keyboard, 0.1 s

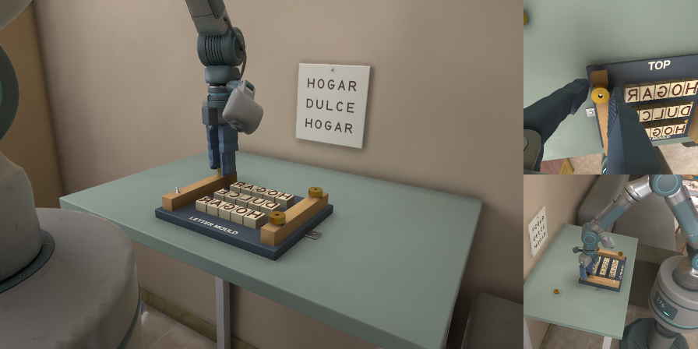R -70 252 770, 4 100 -6, 56 -7 -83, 35. Base. Camera 311, 1 32 95, 100 -2 0

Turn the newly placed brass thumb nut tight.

> w1 q4
